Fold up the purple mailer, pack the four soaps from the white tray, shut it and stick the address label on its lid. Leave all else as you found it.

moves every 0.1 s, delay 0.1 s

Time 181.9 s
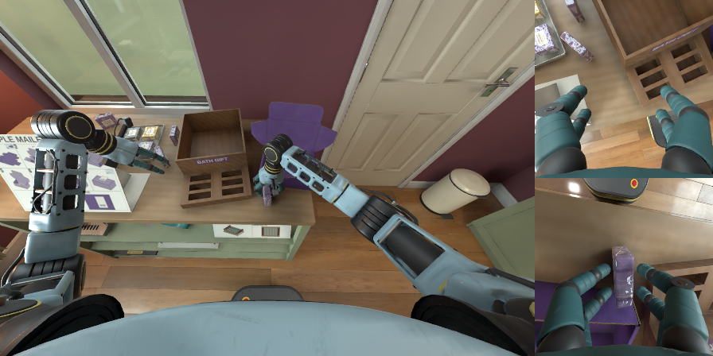C555 R499646339486599499402486489033t519476631i519524631m481524631r481475631e562597287 L402612344511593536596500472096t519556631i519444631m481444631r481556631e396600258 E500554

R518469486496515503500t500504500i500495500m500495500r500505500
R524482486495519504500t499500500i500499500m500499500r500501500
R526490487494522505500t500505499i500492498m500491498r500508498
R526493487493523505500t500502500i500499500m500499500r500502500
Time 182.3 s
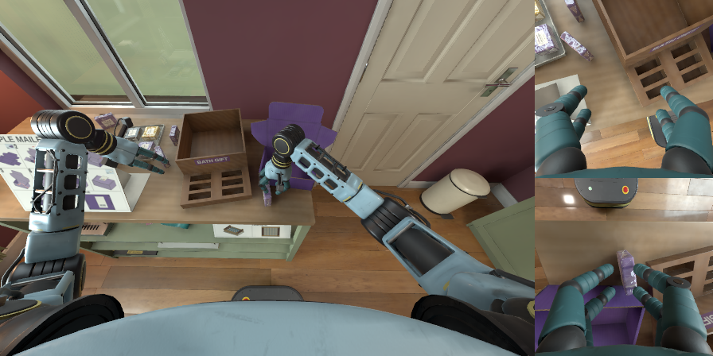C555 R505636335482598498402482505026t518479631i519520631m481520631r481479631e568598285 L402612344511593536596500472096t519556631i519444631m481444631r481556631e396600258 E500554

R525495487493523505500t500506498i500490497m500490497r500510497
R524495487493523505500t500499501i500501501m500501501r500499501
R524496488494524505500t500499501i500503501m500502501r500497501
R523496488494524505500
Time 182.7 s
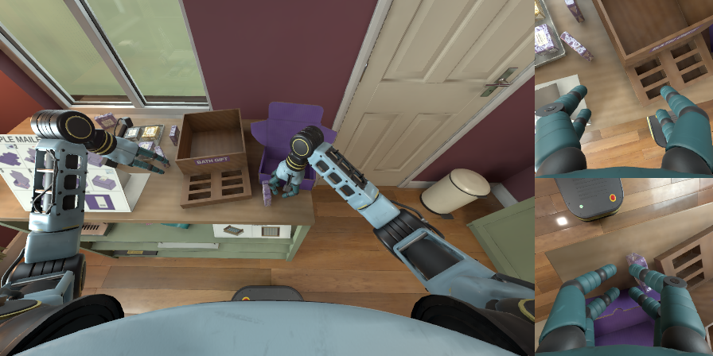C555 R512634331475597496408478532017t519482630i519515630m481515630r481485630e575601280 L402612344511593536596500472096t519556631i519444631m481444631r481556631e395600258 E500554

R523496488494523505500i500503501
R522496488494523505500m500502500r500499500
R522495489494523505500m500501500
R522495489493523505500
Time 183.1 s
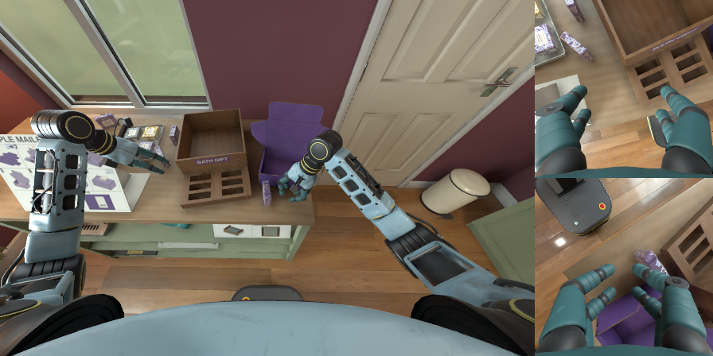C555 R519633328469595497421476556022t519481631i519519631m481518631r481481631e581604273 L402612344511593536596500472096t519556631i519444631m481444631r481556631e395600258 E500554

R522496489493523505500
R521496489494523505500
R521496489494524505500
R521496488494524505500
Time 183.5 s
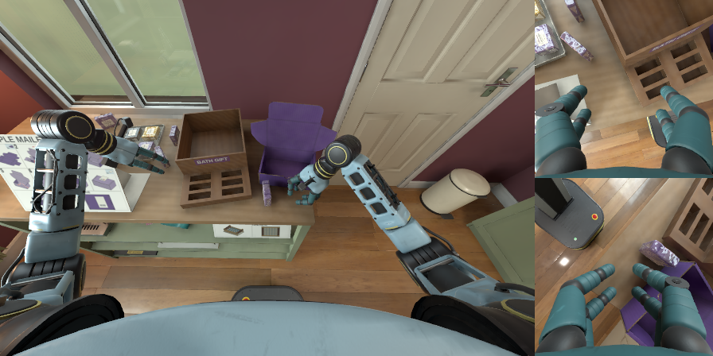C555 R526631324463593500440476576022t519481631i519519631m481519631r481481631e586607266 L402612344511593536596500472096t519556631i519444631m481444631r481556631e395600258 E500554

R522496488494523505500
R522496488494523505500
R522496488494523505500
R521496488494523505500
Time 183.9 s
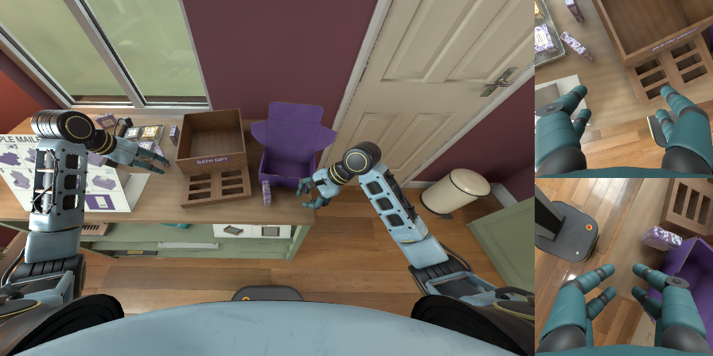C555 R532630321458591504464479591022t519481631i519519631m481519631r481481631e590608258 L402612344511593536596500472096t519556631i519444631m481444631r481556631e395600258 E500554

R521496488494523505500
R522496488494523505500
R522496488494523505500
R523496488493524505500
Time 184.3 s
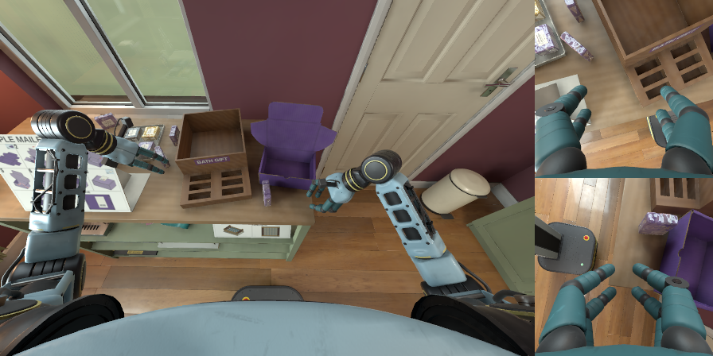C555 R538629318455589509486483598022t519481631i519519631m481519631r481481631e593609249 L402612344511593536596500472096t519556631i519444631m481444631r481556631e395600258 E500554

R523495488494523505500
R523495487494523505500
R524495486494523505500e497503471
R524496486494523505500
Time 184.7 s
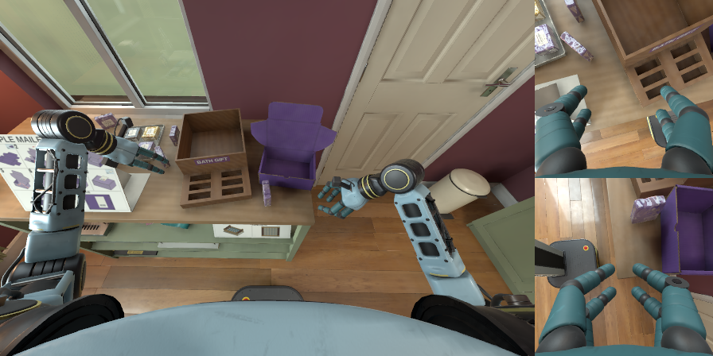C555 R546627314452586516517491598022t519481631i519519631m481519631r481481631e594610239 L402612344511593536596500472096t519556631i519444631m481444631r481556631e395600258 E500554

R523496487494521505500
R519497489495517503500
R514497492496512502500
R508498495498507501500
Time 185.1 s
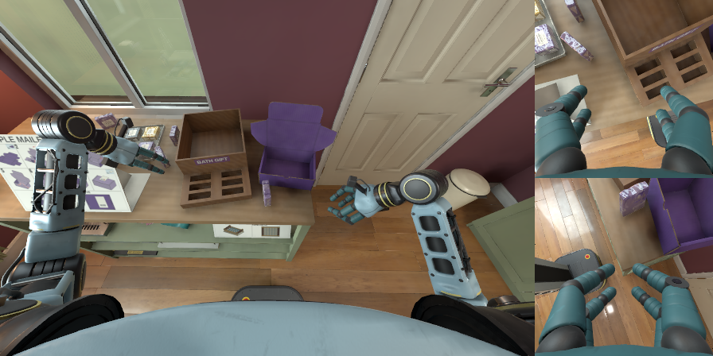C555 R553626310452585522539498592022t519481631i519519631m481519631r481481631e593611231 L402612344511593536596500472096t519556631i519444631m481444631r481556631e395600258 E500554

hold
hold
hold
hold
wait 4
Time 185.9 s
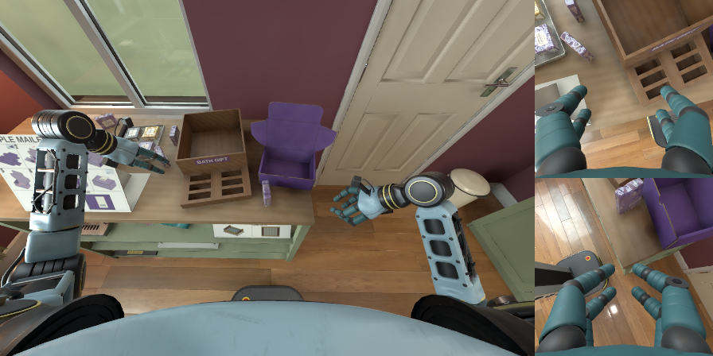C555 R555626310452585523543500590022t519481631i519519631m481519631r481481631e593611229 L402612344511593536596500472096t519556631i519444631m481444631r481556631e395600258 E500554

Le491492497
Le476478491
R499500499 L500499499e463463486
Le457452484
Le459445486
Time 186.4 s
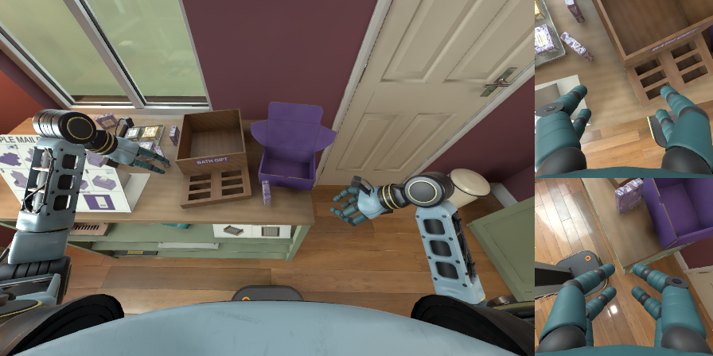C555 R554626310452585523543500590022t519481631i519519631m481519631r481481631e592611228 L402612344510593536596500472096t519556631i519444631m481444631r481556631e389595256 E500554

Le465441489
Le472442492
L500499498e479446494
Le485453496
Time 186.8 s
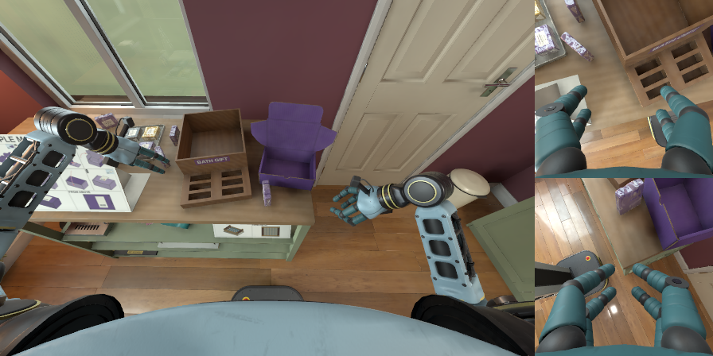C555 R554626310452585523543500590022t519481631i519519631m481519631r481481631e593611229 L402612345510593536596500471096t519556631i519444631m481444631r481556631e378577252 E500554

R501499499 Le490460498
Le494469500
Le496476500
Le497481500
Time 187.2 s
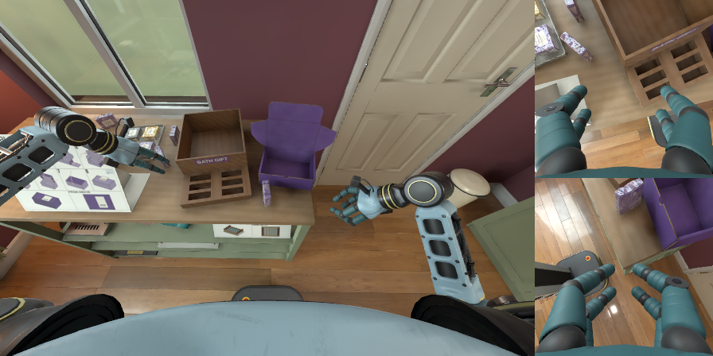C555 R554626310452585523543500590022t519481631i519519631m481519631r481481631e593611229 L402612344511593536596500472096t519556631i519444631m481444631r481556631e373563252 E500554

Le498484501
Le498486501
hold
hold
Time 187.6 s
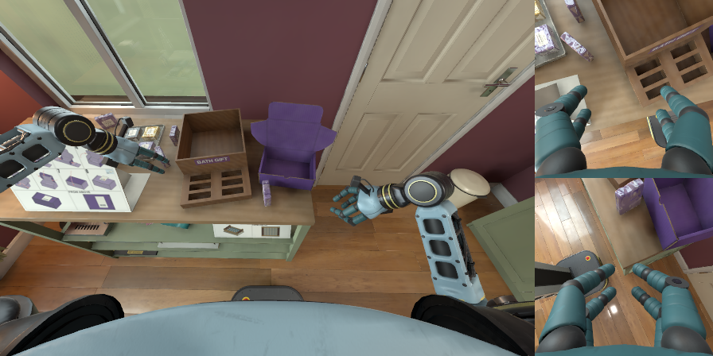C555 R554626310452585523543500590022t519481631i519519631m481519631r481481631e593611229 L402612344511593536596500472096t519556631i519444631m481444631r481556631e373557251 E500554

hold
hold
hold
hold
B499502497
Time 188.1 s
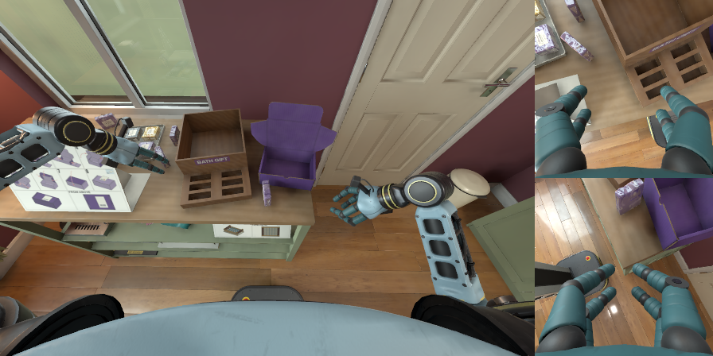C555 R554626310452585523543500590022t519481631i519519631m481519631r481481631e593611229 L402612344511593536596500472096t519556631i519444631m481444631r481556631e373556251 E500554

B496507492
B493513486
B490519480
B488524473
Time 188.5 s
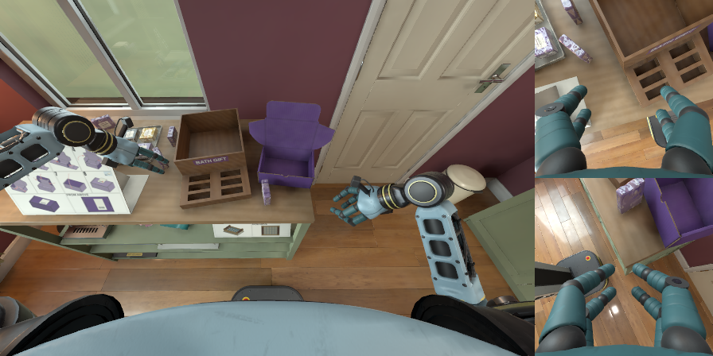C555 R554626309452585523543500590022t519481631i519519631m481519631r481481631e592611229 L402612344511593536596500472096t519556631i519444631m481444631r481556631e372556250 E500554

B485530467
B482535461
B480540456
B478544451
